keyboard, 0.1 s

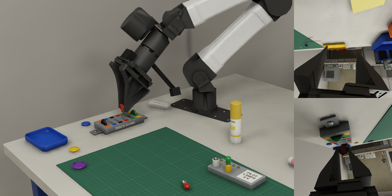R -79 448 1151, -63 66 -41, 53 -1 -85, 23. L 408 371 595, -59 75 -29, 28 -15 -95, 75. Camera 1296, -2 35 94, 100 5 0

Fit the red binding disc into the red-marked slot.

R> a1 f1 x1
